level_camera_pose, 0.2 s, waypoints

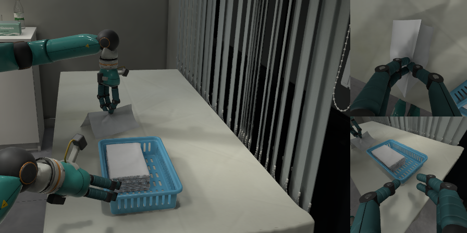R -131 438 689, 44 54 72, 85 0 -52, 33, tips 0 -26 145, 12 24 146, -12 24 146. L -204 495 1258, 0 100 0, 71 0 -70, 0, tips 0 6 147, 12 -5 148, -12 -5 148. Camera 1315, 2 38 93, 100 -4 0
R467610422544554572585500448033t500500500i500500500m500500500 L449624565500600500571500430000t500500500i500500500m500500500

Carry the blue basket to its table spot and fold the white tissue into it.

R467610422544554572585500448034 L449616565500600500571500430000t500495498i500505498m500505498
